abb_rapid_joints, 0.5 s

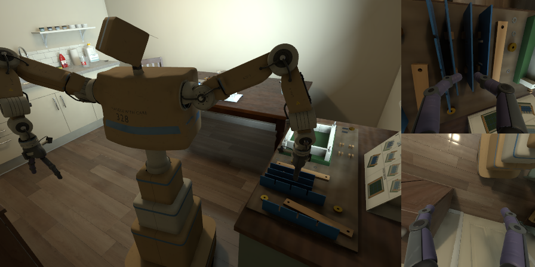R joints -38 136 19 129 -46 10 67, 295 -367 148, 0 0 -100, 0 100 0, 126, tips 0 -74 146, 0 74 147. L joints 13 122 -79 106 -39 11 71, -10 658 100, -28 8 -96, -92 25 29, 22, tips 0 19 146, 0 -20 146. Torso joints 519. Base. Camera 769 512 713, -82 -29 -49, -30 95 -6
T_ROB_R: MoveAbsJ [-38.2,136.2,18.9,129.4,-46.2,9.5,67.0], vmax, fine, tool0;
T_ROB_R: g_MoveTo 126.1;
T_ROB_R: Set_thumb [0.0,-74.4,146.1];
T_ROB_R: Set_index [0.0,73.6,146.7];
T_ROB_L: MoveAbsJ [13.2,121.5,-79.2,106.2,-38.9,10.7,70.9], vmax, fine, tool0;
T_ROB_L: g_MoveTo 21.7;
T_ROB_L: Set_thumb [0.0,18.8,145.9];
T_ROB_L: Set_index [0.0,-19.5,146.1];
Set_torso [519.2];
Set_base [0.0,0.0,0.0];

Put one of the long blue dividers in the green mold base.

T_ROB_R: MoveAbsJ [-38.1,136.1,18.9,129.5,-46.3,9.5,67.0], vmax, fine, tool0;
T_ROB_L: MoveAbsJ [-2.0,110.1,-46.4,100.6,-68.1,7.0,78.2], vmax, fine, tool0;
T_ROB_L: g_MoveTo 1.0;
T_ROB_L: Set_thumb [0.0,7.3,142.9];
T_ROB_L: Set_index [0.0,-5.6,142.1];
